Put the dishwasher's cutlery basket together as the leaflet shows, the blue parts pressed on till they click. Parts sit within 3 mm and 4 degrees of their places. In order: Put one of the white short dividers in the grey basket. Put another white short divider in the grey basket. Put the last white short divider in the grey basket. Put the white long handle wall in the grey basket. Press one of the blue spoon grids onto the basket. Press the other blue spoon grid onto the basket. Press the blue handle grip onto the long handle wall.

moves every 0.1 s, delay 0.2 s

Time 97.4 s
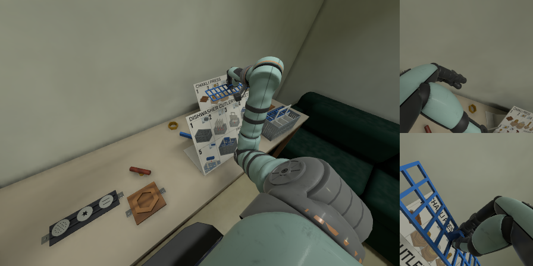C545 R537559385507582556451454574002t513531605i517544606m503546605e550602325 L415517302573522565568460438080t513510603i518411604m503411605e376528195 E462542

R552498509502501501500e519496499
R553499510503501501500e518495499
R553499509503501501500e518494500
R553499509503501501500e518491502
R553499510502501501500e517488503
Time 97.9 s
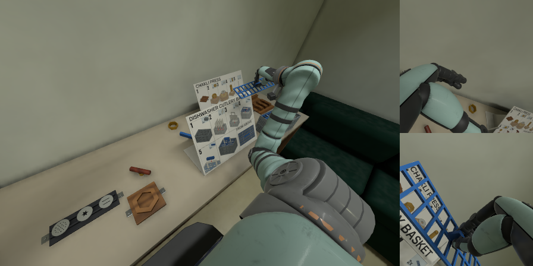C545 R566559391505580560452449572002t513531605i517544606m503546605e563600324 L415517302573522565567460438080t513510603i518411604m503411605e376528195 E462542

R553499509502501501500e517486504
R552499509503501501500e517484504
R552501509503502501500e517483503
R552503509502502501500e518481503
R552508509502501501500e519481502
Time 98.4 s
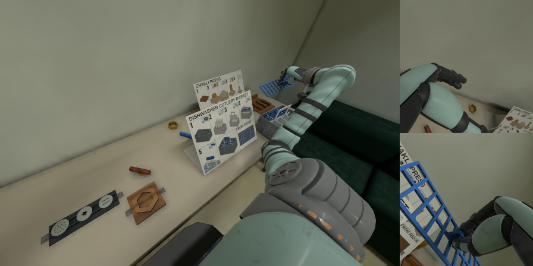C545 R596559397502577564454444569002t513531605i517544606m503546605e573593325 L415517302573522565568460438080t513510603i518411604m503411605e376528195 E462542

R550513509502501501500e519482500
R547519509502502500500
R544525508502502500500
R537534506502502500500
R528542504502502500500
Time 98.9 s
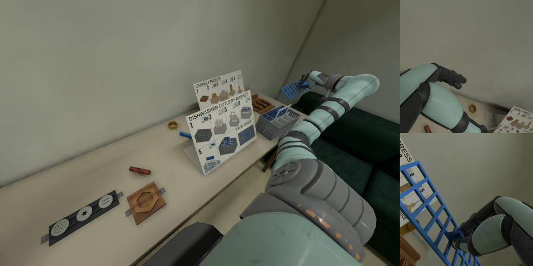C545 R624565403500574567457440567002t513531605i517544606m503546605e585582325 L415517302573522565568460438080t513510603i518411604m503411605e375528195 E462542

R517548502502501500500
R508551500501501500500
R502551499500501500500
R500547499500501500500
R499536499
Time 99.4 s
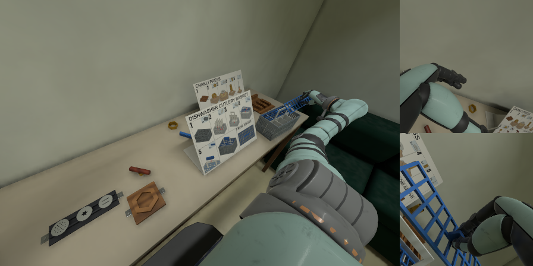C545 R638589406500571570459436565002t513531605i517544606m503546605e591581320 L415517303573522565568460438080t513510603i518411604m503411605e375528196 E462542

R499525498
R500512498
R500502498
hold
hold
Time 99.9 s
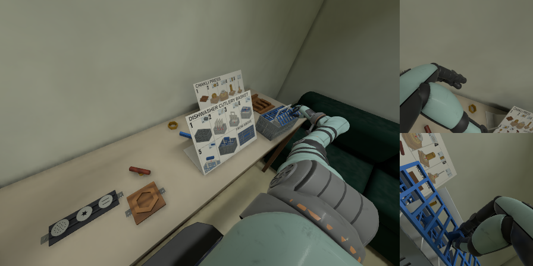C545 R638608406500571571459436565002t513531605i517544606m503546605e592584317 L415517302573522565568460438080t513510603i518411604m503411605e375528195 E462542

hold
hold
R499497498
R498497498
hold
hold
